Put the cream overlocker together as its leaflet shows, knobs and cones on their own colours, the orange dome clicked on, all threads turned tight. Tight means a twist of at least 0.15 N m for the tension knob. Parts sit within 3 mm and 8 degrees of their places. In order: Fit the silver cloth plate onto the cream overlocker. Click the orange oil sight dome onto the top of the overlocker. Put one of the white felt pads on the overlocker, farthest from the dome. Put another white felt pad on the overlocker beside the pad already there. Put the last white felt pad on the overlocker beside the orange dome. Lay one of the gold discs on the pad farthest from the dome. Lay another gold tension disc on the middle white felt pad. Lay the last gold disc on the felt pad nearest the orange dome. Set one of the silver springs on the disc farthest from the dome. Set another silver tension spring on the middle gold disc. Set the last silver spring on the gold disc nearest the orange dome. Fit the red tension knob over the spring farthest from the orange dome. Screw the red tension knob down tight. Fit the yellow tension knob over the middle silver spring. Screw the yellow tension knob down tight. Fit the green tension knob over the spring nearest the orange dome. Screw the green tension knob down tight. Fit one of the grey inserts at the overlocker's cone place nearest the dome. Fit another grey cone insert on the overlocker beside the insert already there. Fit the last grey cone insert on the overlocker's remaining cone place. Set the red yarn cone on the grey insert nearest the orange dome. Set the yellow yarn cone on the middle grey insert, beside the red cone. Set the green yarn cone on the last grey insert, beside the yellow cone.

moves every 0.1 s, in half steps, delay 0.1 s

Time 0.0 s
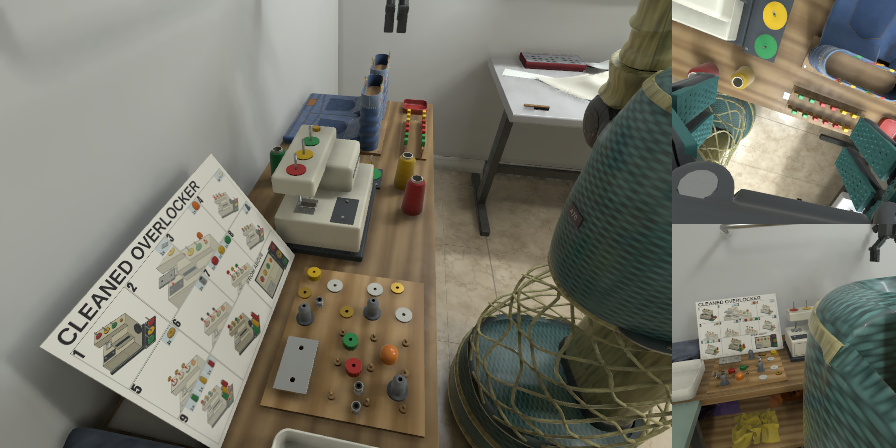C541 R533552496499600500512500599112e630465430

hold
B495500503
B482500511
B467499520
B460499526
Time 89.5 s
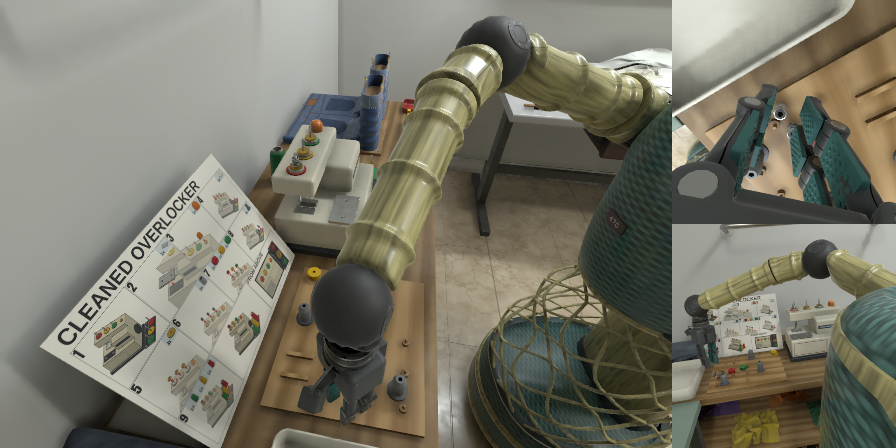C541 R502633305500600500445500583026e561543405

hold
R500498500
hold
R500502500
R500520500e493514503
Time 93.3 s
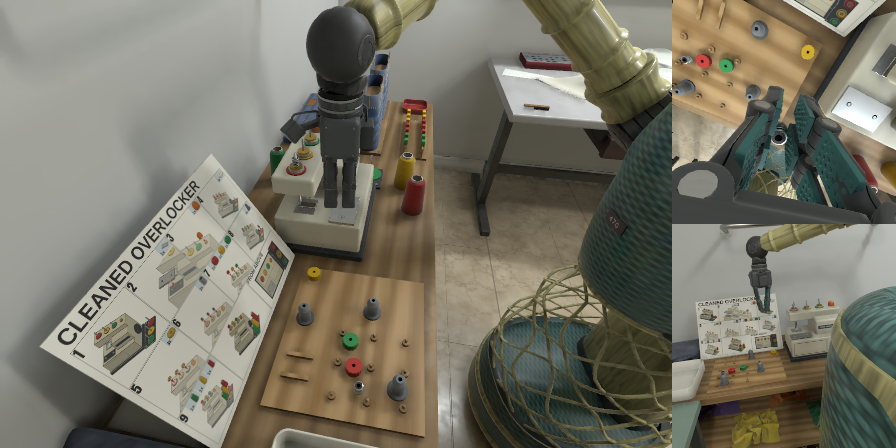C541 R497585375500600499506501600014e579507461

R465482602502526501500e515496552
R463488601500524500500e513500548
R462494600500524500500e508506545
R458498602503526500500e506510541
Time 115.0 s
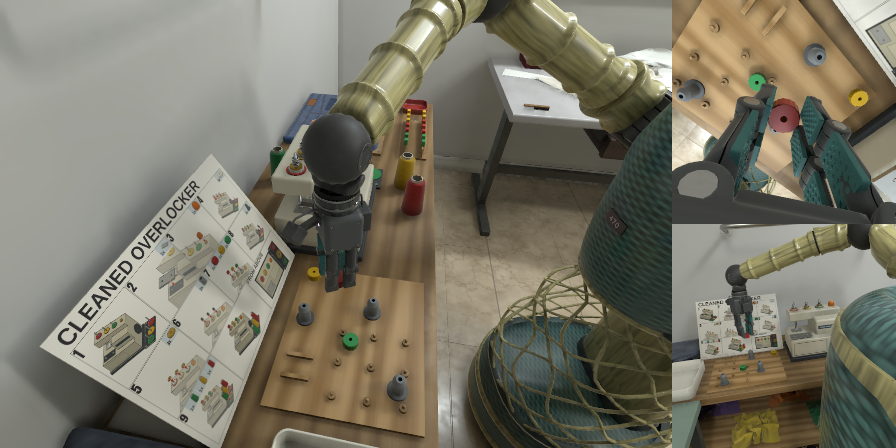C541 R496608351500600500464500593026e565524449

R469454593500462500500e508500572
R469454593500462500500e509502567
R470456591500464500500e511502564
R471456594503464500500e511504561
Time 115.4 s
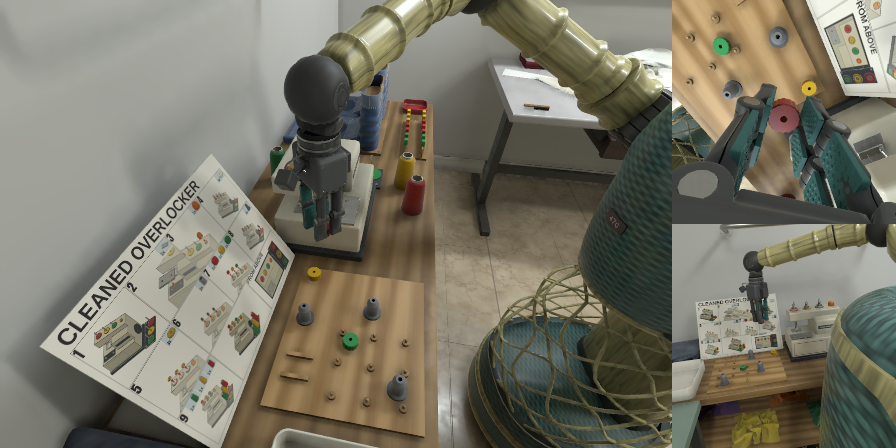C541 R489598371500600499440501580026e567524464

R471458594503464500500e510506559
R469460593500464500500e511508557
R469460593500464500500e512508552
R471460594500464500500e513506548
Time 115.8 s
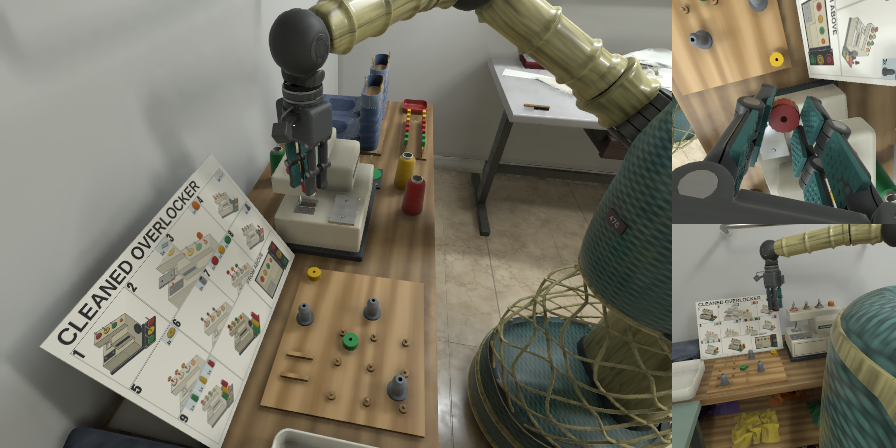C541 R482588392500600499421500561026e569526477

R472466588502472501500e512506542
R474472579502480501500e509508536
R480488557
R489500534500496500500
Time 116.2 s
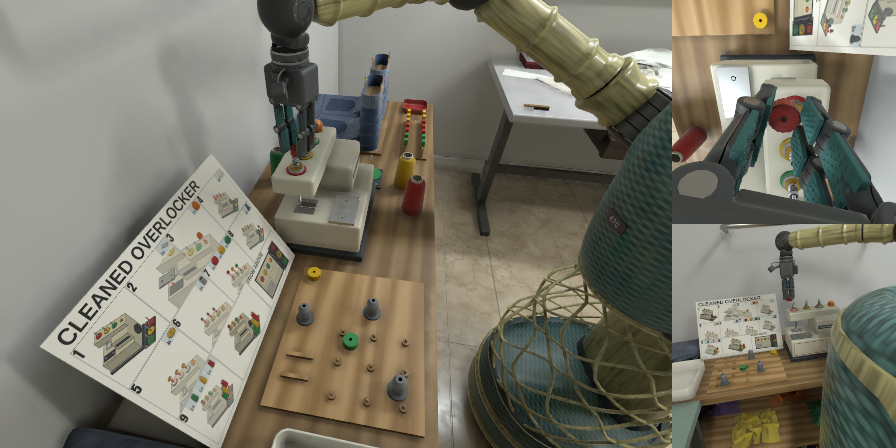C541 R477582410500600500411500545026e571528485

R496508512
R499508502
R501506498
hold
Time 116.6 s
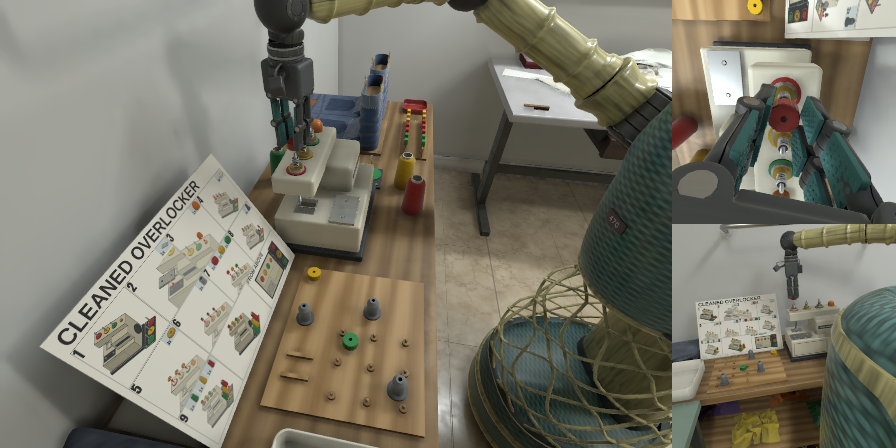C541 R476583413500600500410500544026e571528486

hold
hold
R500504497
R498508496
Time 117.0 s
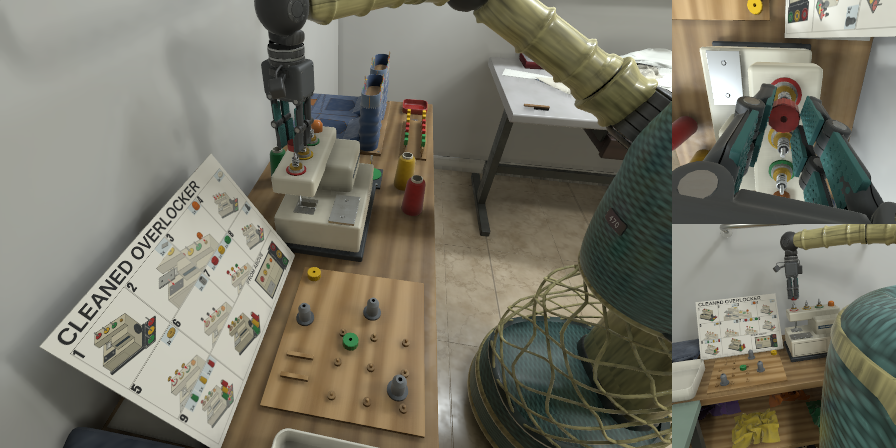C541 R476584413500600500410500544026e571528486

R500512497
R500512500
R500514500
R500516500500502500500
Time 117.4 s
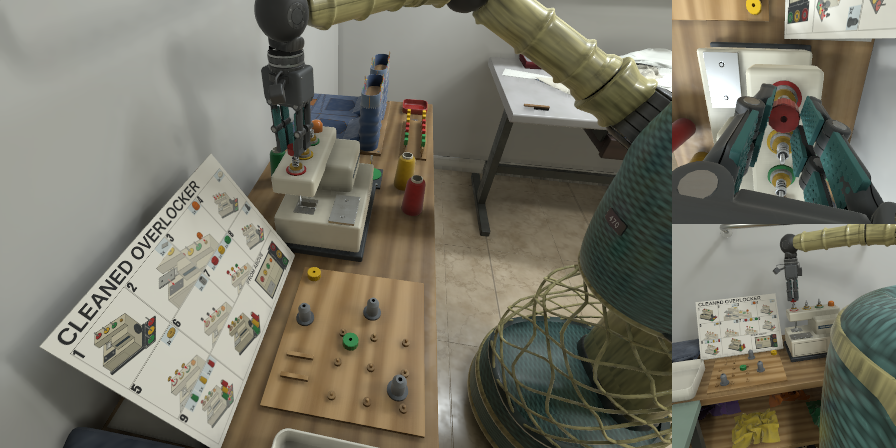C541 R475586412500600500410500544026e571529486

R501512498500518500500
R500504500500538500500e502494497
R500502500500568500500
R500502500501592498500e508478486
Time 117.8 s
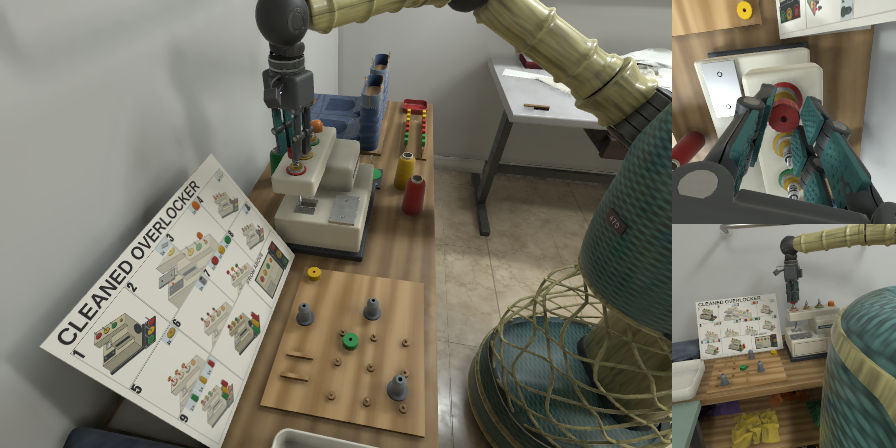C541 R475588412500600500426500567026e572527485

R500502500501606498500
R500502500500612500500e510472482
R501502498502612501500
R501502498501612498500e512470476
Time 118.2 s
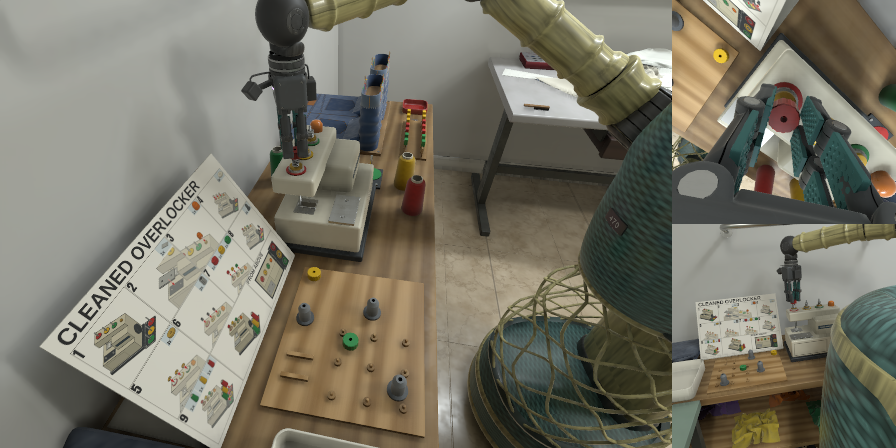C541 R475588412500600500497500600026e574521481

R501502498501612498500
R501502498501612498500e512470472
R501502498502612501500
R501502498501612498500e513468468
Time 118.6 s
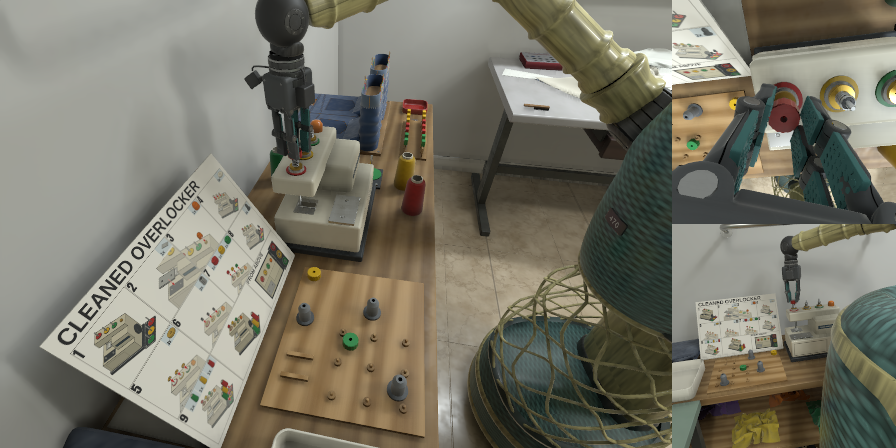C541 R475588412500600500572500570026e577514475

R501502498501612498500
R501502498500612500500e514468463
R501502498503612500500
R500502500501610498500e513472458
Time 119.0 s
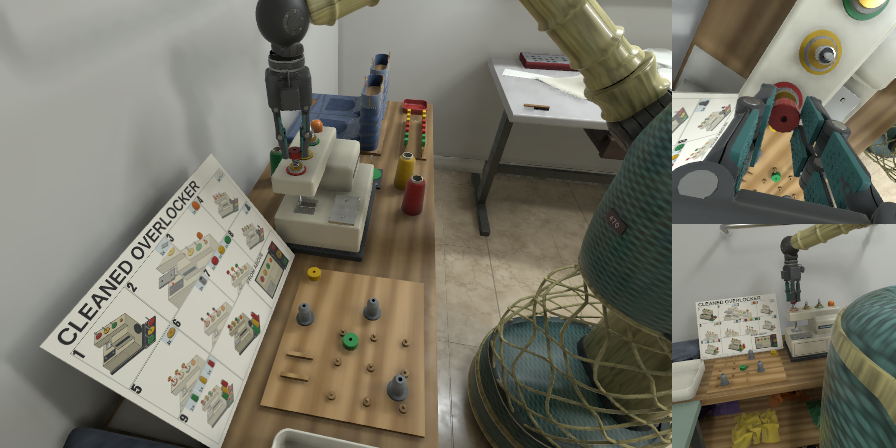C541 R475588412500600499600500494026e580507467

R500502500503594500500
R500502500502572501500e509482470
R500502500500542500500
R500502500500516500500
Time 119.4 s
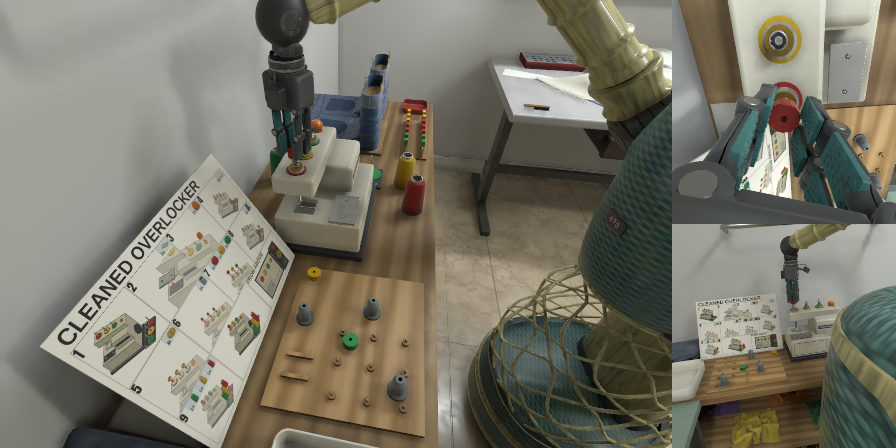C541 R476588412500600500582500443026e582503461

hold
hold
R500502500500494500510
R500502500500482500500
R500502500500444500500
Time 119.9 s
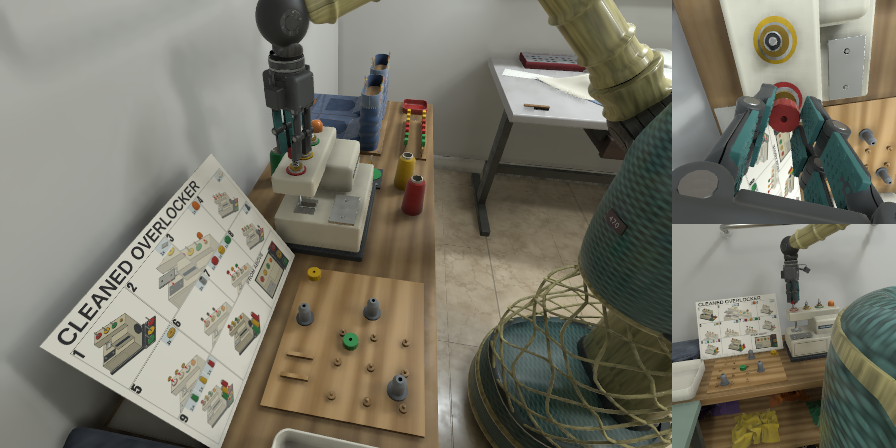C541 R476588412500600500583500444031e582503461

R500500497500408500500e485526538
R500500500500390500500
R499500502500388500500e483534545
R501500498500388500500
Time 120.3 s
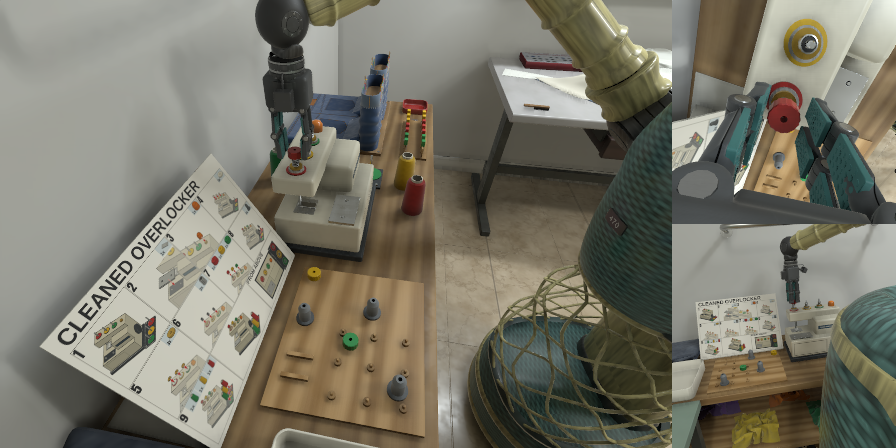C541 R475588413500600500600500508036e579509470

R500500497500388500500e484536540
R500500500500388500500
R500500500498390499500e486536534
R501500498498390499500
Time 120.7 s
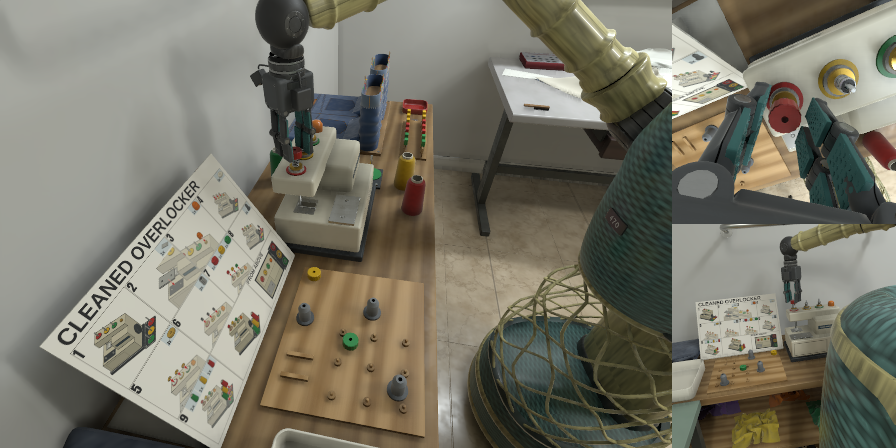C541 R475588413500600500562500579036e576516477

R501500498500388500500e488534528
R500502500500388500500
R500502500500388500500e487534522
R500500500498390499500
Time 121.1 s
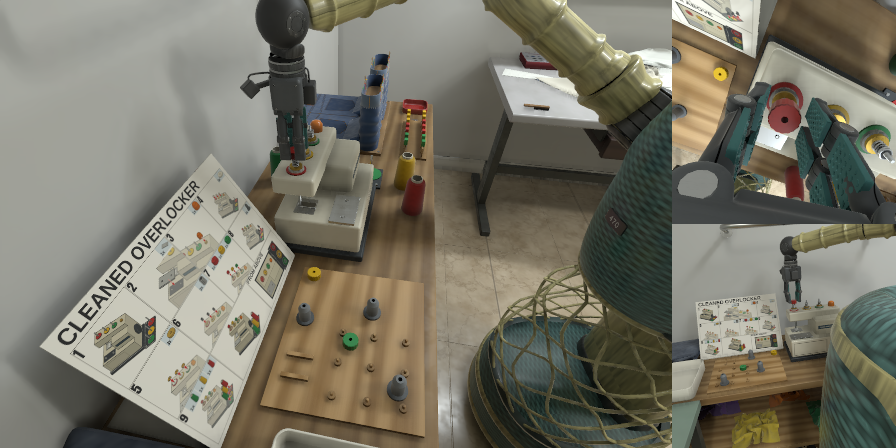C541 R475589413500600500484500599036e573523482

R501500498498392499500e489532519
R501500498500394500500
R500502500500394500500e489530516
R500500500500394500500
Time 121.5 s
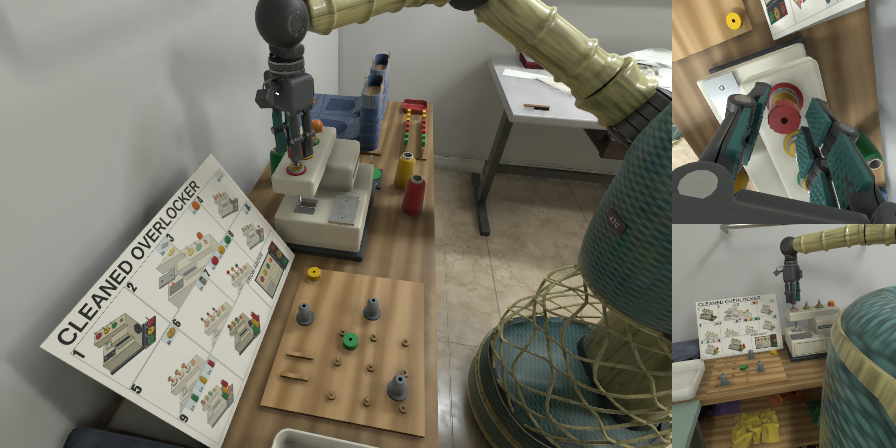C541 R476589412500600500418500557036e570530486

R498500499499394502500e491530516
R501500498500394500500
R501500498500394500500e490528510
R500500500500394500500
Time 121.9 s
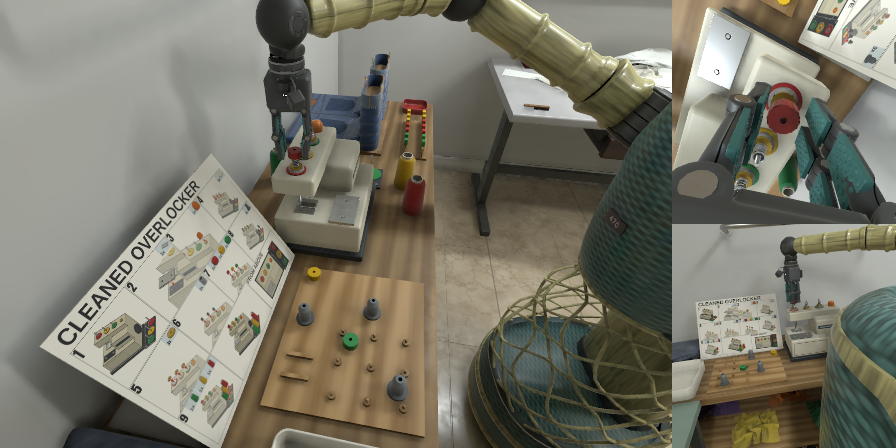C541 R475589412500600500402500482036e568535488

R500502500500394500500e491526509
R501502498500394500500
R501502498500394500500e493526510
R500500500500394500500
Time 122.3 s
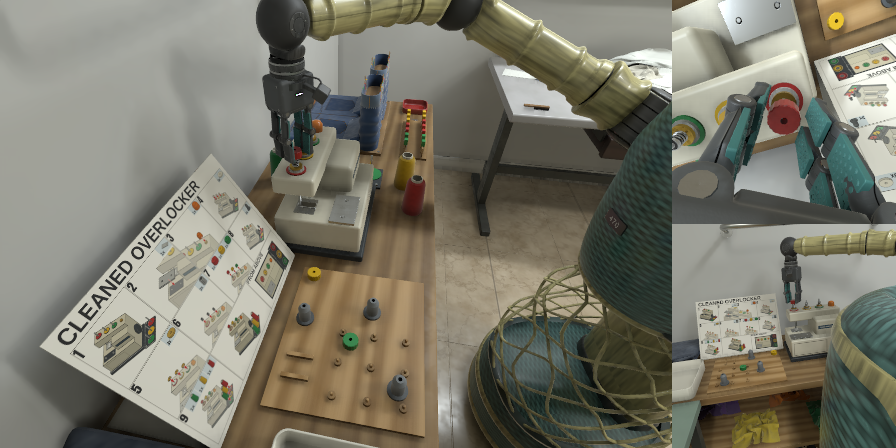C541 R475589412500600500443500418036e567541490

R500500500498394499500e490522503
R501498498500400500500
R501500498500418500500e495518504
R500500500500444500500
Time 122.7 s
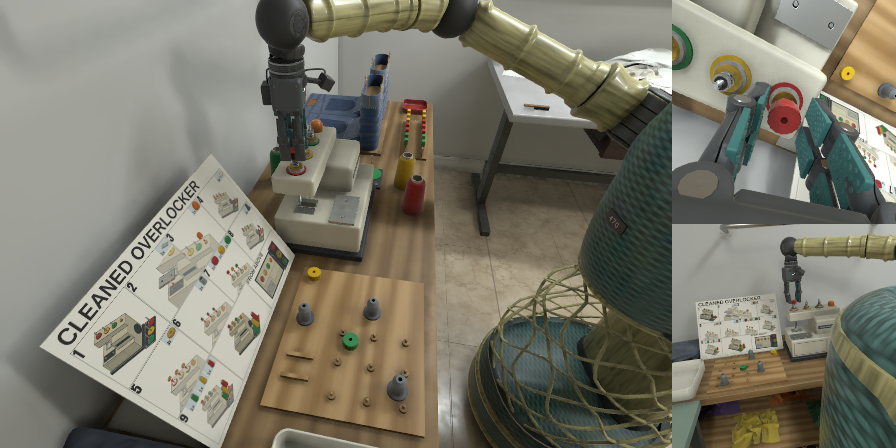C541 R476589412500600500514500401036e566544491

R500502500500472500500
hold
R501498498
hold
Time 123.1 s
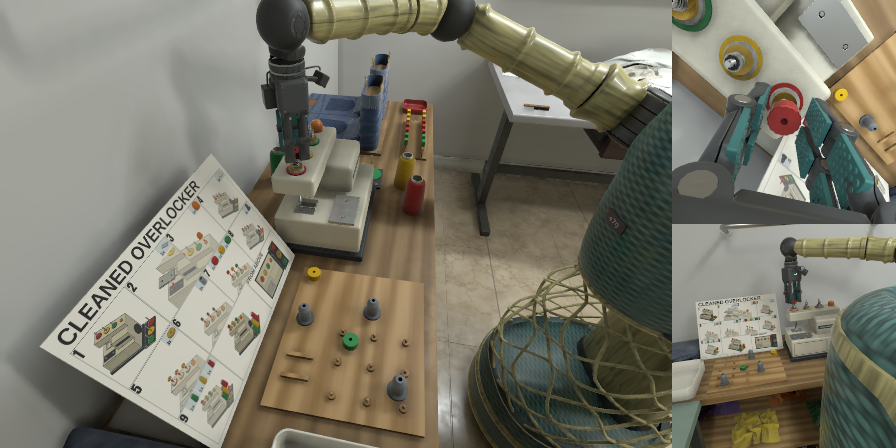C541 R476589412500600500533500406036e565545491

R500500500500500500484
hold
hold
hold
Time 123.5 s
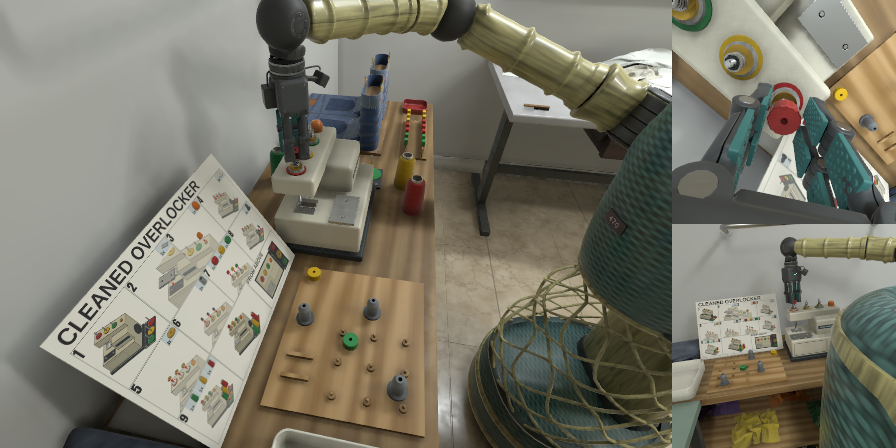C541 R475589412500600500533500406027e565545491

R501500498500510500500
R501500498500532500500
R501500498500556500500e501494498
R501500498500580500500
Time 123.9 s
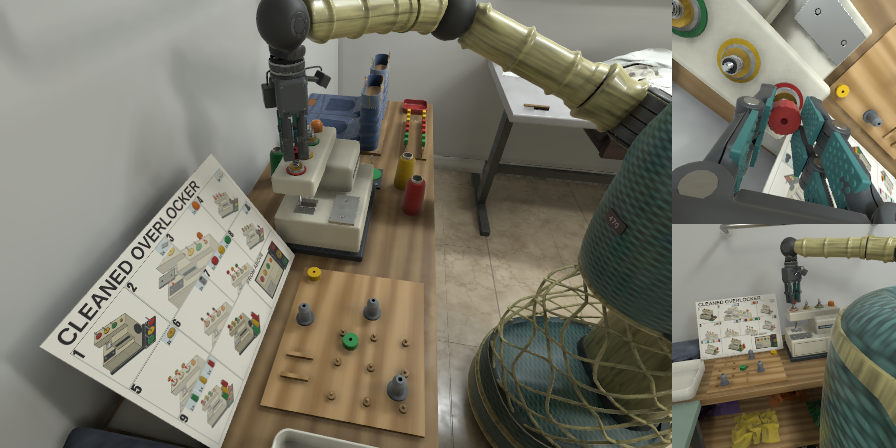C541 R475589412500600500517500402027e566544491

R500500500500598500500e503484495
R501500498500606500500
R501500498500608500500e506480495
R501500498501608498500
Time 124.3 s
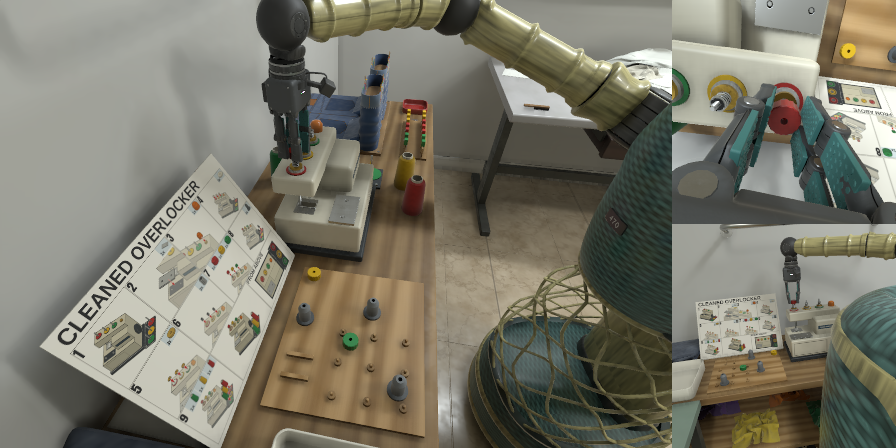C541 R475589412500600500448500415027e567540490

R500500497500608500500e507478490
R500500497500608500500
R500500497501608498500e506476487
R501500498501608498500
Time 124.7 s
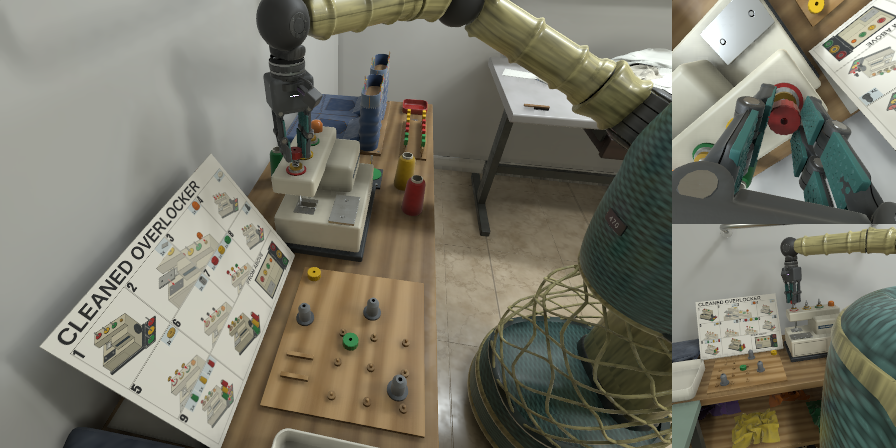C541 R476589413500600500402500478027e569535488

R501500498500608500500e507476490
R500500500500608500500
R498500499500608500500e508474486
R500500497500610500500
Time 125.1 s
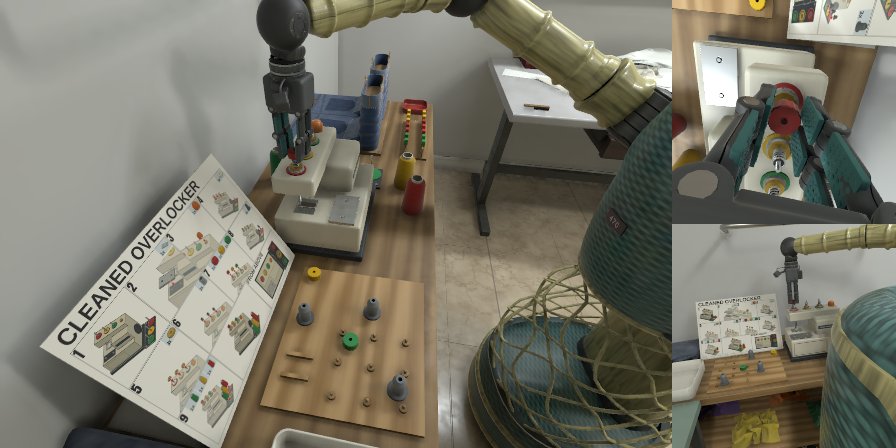C541 R476589412500600500416500555027e571529486

R500500497500608500500e509474484
R498500499501608498500
R498500499500608500500e509472480
R498500499500610500500
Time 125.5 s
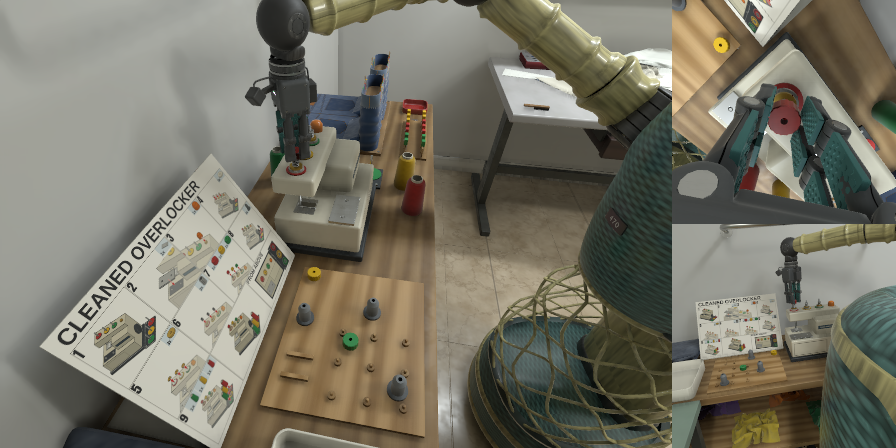C541 R476589412500600500481500598027e573523482

R500500500500608500500e512470476
R500500500503608500500
R500500500501608498500e512470472
R500500500500608500500e511468471
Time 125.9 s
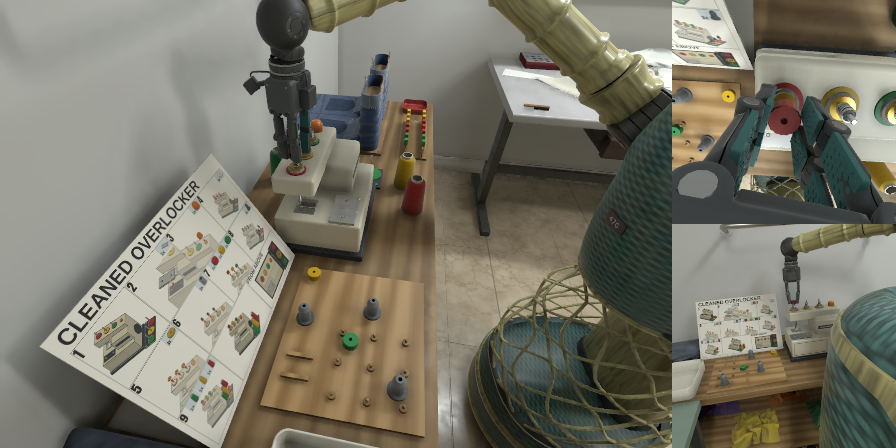C541 R476589412500600500558500582027e576516476

R500500500503608500500e511468466
R500500500503610500500
R500500500501610498500e512470462
R500500500501608498500
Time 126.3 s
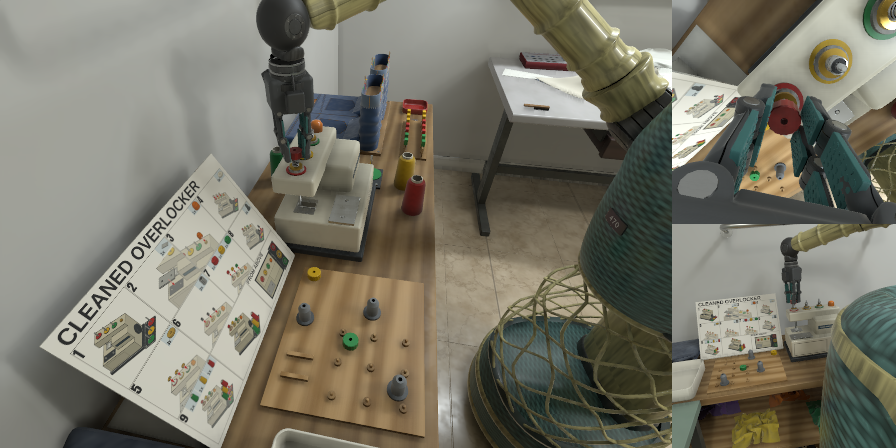C541 R475589412500600500599500514027e579509469

R500500500501602498500e512474459
R500500500501584498500
R500500500501558498500
R500500500501530498500
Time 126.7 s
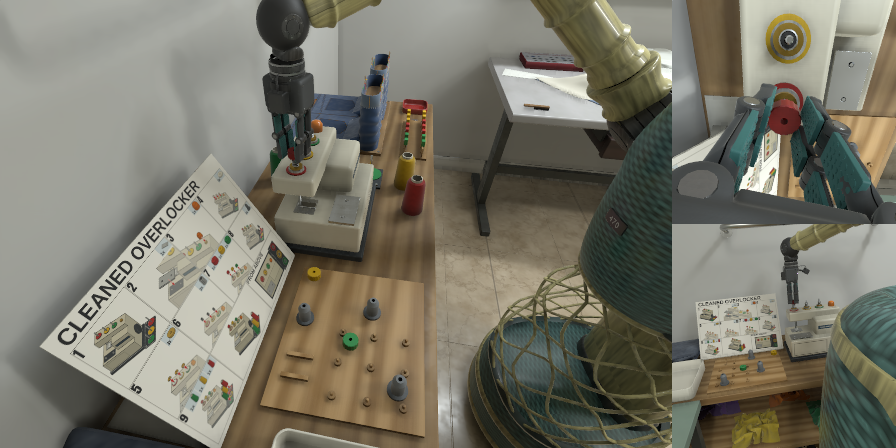C541 R475589412500600500586500449027e581504462

hold
hold
R500500500500494500510
R500500500500482500509e496508512
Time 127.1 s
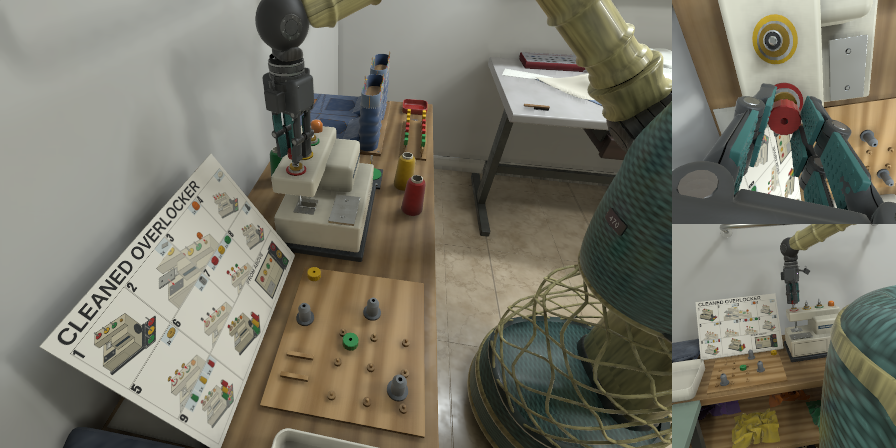C541 R475589412500600500582500443027e582503461

R500500500500446500500
R500500500500408500500e486526541
R500498500500392500500
R501500498500388500500e483534545
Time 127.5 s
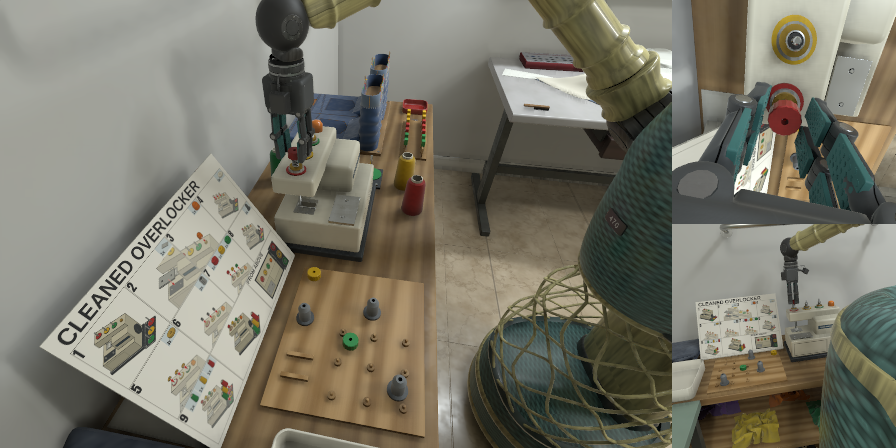C541 R475589412500600500599500487036e579508468

R501500498500388500500
R500500500498388499500e485536538
R500500500498388499500
R500500500500388500500e487536532
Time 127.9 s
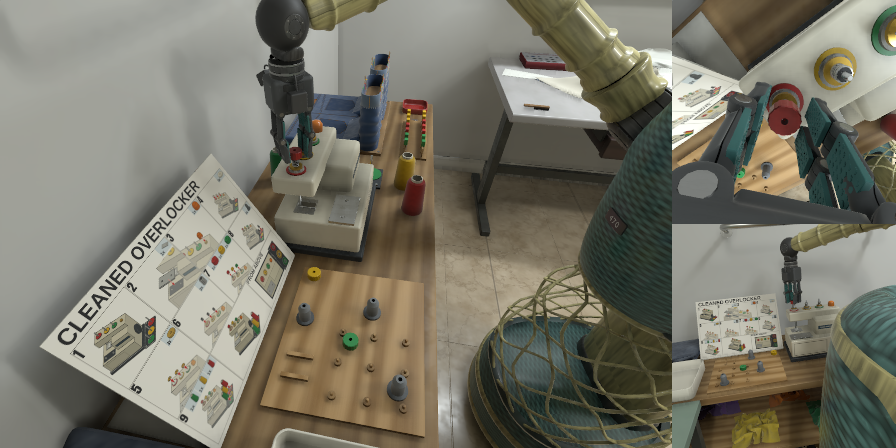C541 R475589412500600500576500565036e576515476

R501500498500390500500
R501500498500390500500e486536527
R501500498500388500500
R500500500500388500500e487534522
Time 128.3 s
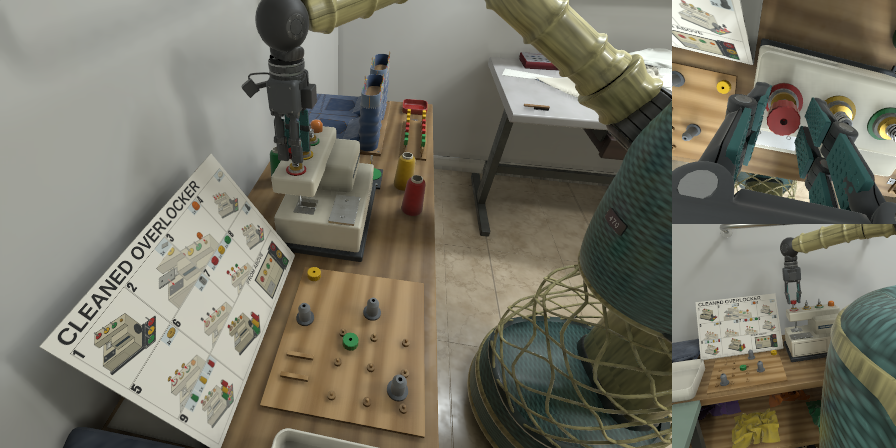C541 R475589412500600500504500600036e573523482

R500500500498390499500
R501502498498392499500e487532518
R501500498500394500500
R500500500500394500500e490530515
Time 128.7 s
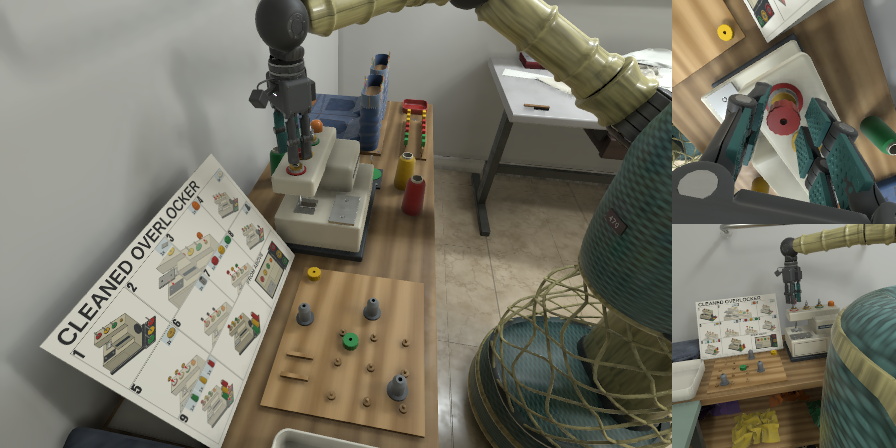C541 R475589412500600500430500572036e571529486

R500498500500394500500
R500502500500394500500e491530513
R501500498500394500500
R501500498500394500500e490528510
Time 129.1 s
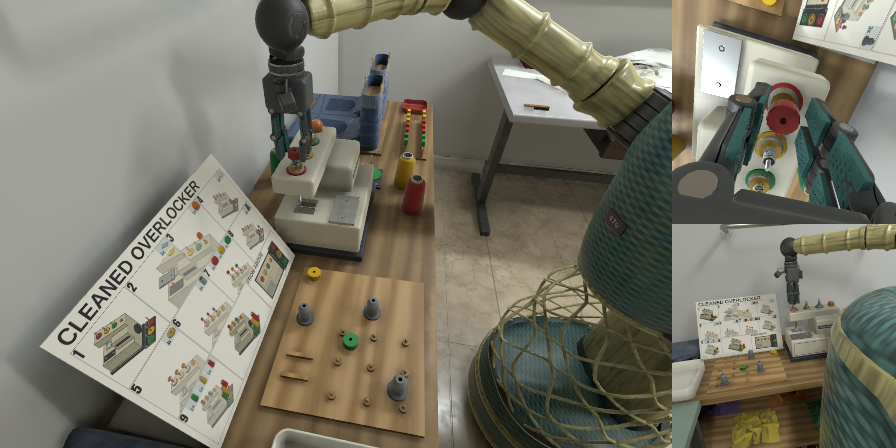C541 R476589412500600500400500501036e569535488

R500498500500394500500
R500500500498394499500e491526509
R501500498498394499500
R500500497500394500500e493524507
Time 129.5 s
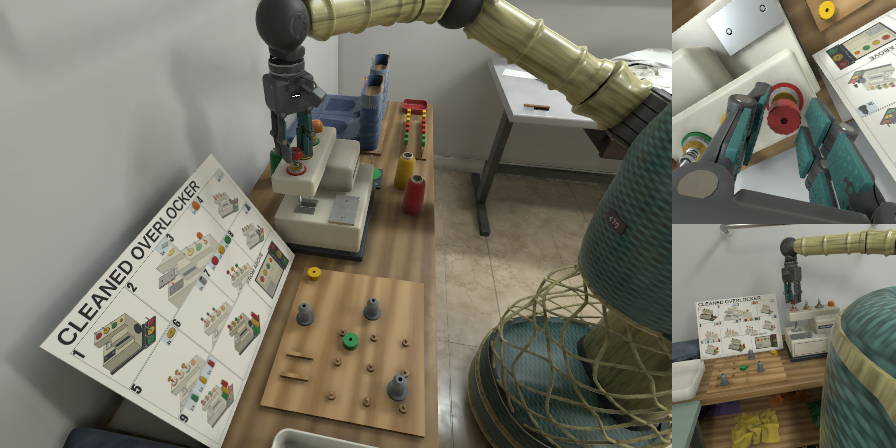C541 R476589412500600500428500430036e567540490

R500500497499394502500
R500500500500394500500e494520505
R502500501500400500500
R500502500500418500500e494522505
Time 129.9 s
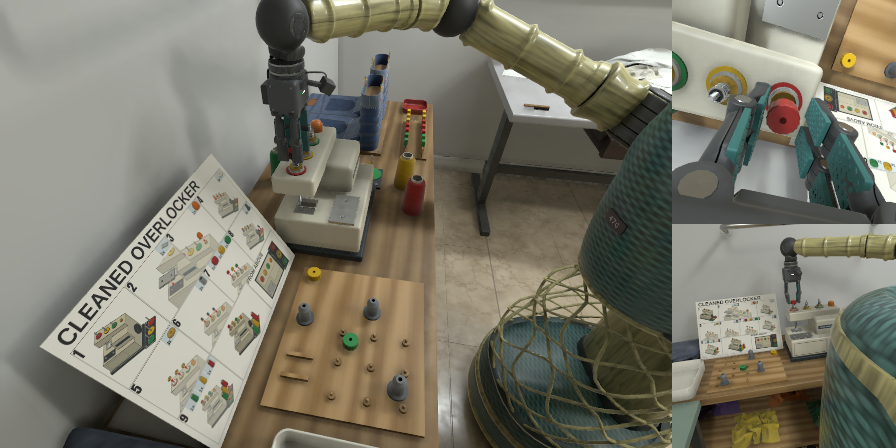C541 R476589412500600500499500400036e566544491

R500500500500444500500
R500500500500472500500
hold
hold
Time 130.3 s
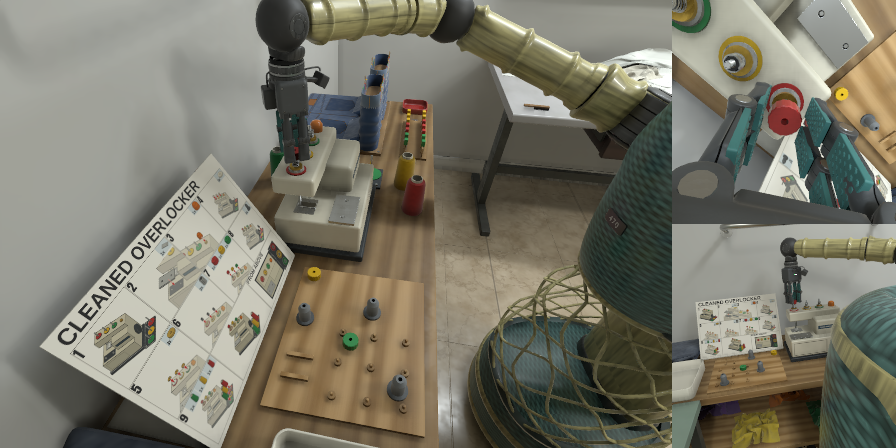C541 R475590412500600500533500406036e565546491

hold
R500500500500502500485
hold
R501498498500500500500
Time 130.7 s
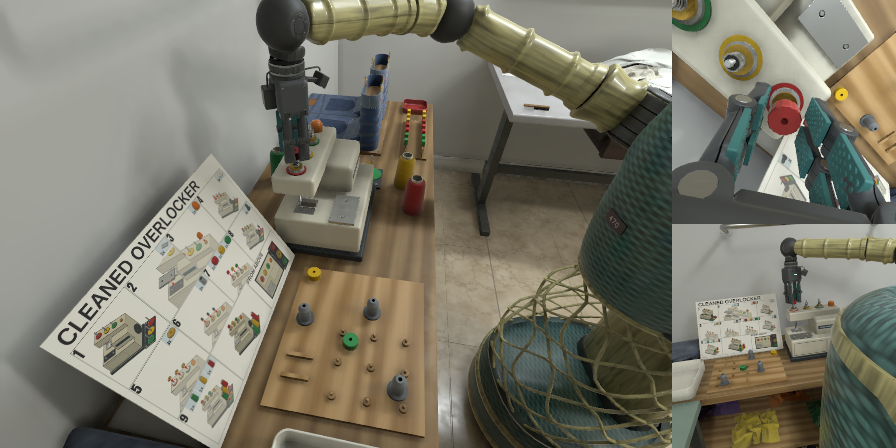C541 R475590412500600500532500405027e565546491

hold
R500500500500508500500
R500500500500530500500
R500500500500556500500e502490497
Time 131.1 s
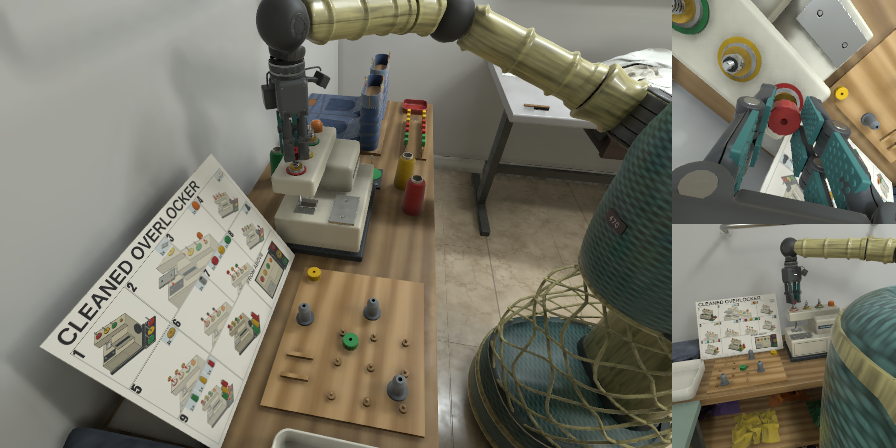C541 R476590412500600500523500403026e565545491

R500500500500582500500
R501500498500596500500e505482496
R501500498500602500500
R501500498500604500500e505482493
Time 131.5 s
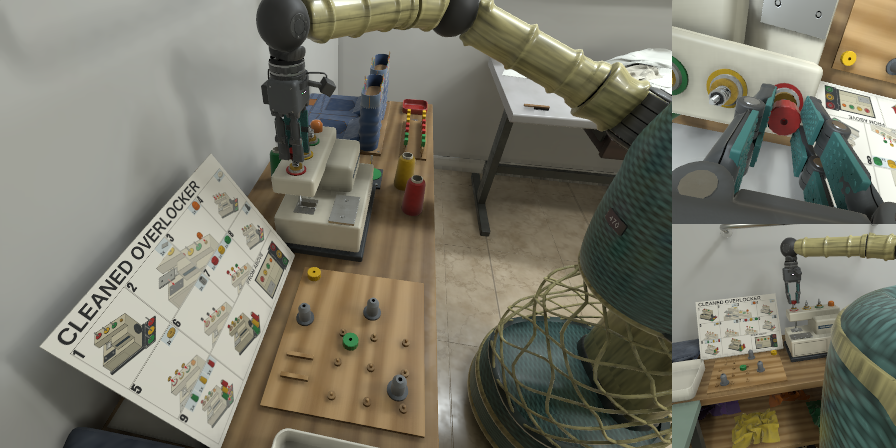C541 R475590412500600500458500409026e567541491

R501500498500606500500
R501500498500608500500e506478492
R501500498501608498500
R501500498501608498500e507478490
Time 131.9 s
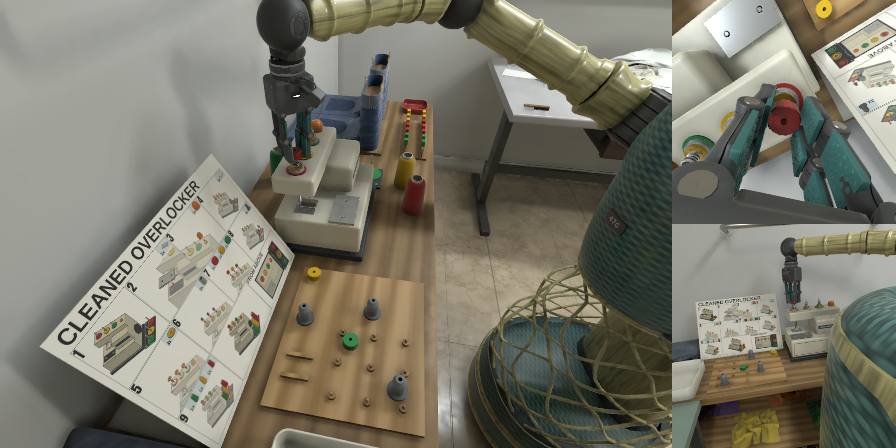C541 R476590412500600500406500466026e568536489

R501500498501608498500
R500500500501608498500e506476487
R500500500501608498500
R500500500501608498500e508474486
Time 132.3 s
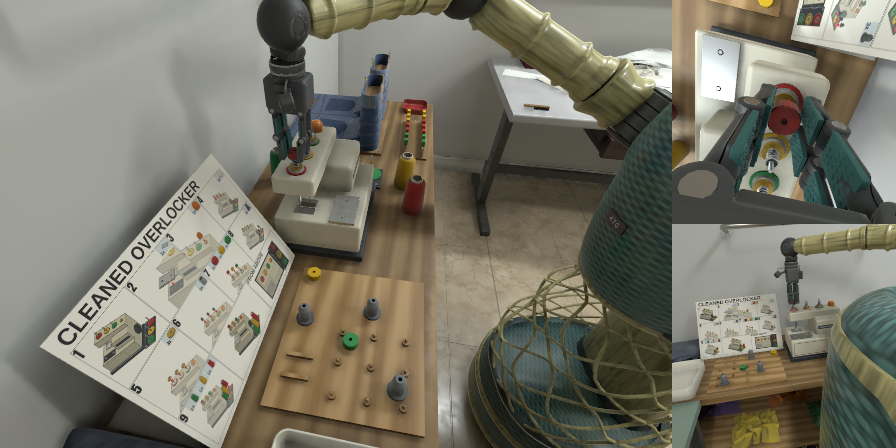C541 R476590412500600500410500544026e570531487

R500500497501610498500
R500500497501608498500e508474481
R500500497501608498500
R500500500500608500500e510472482
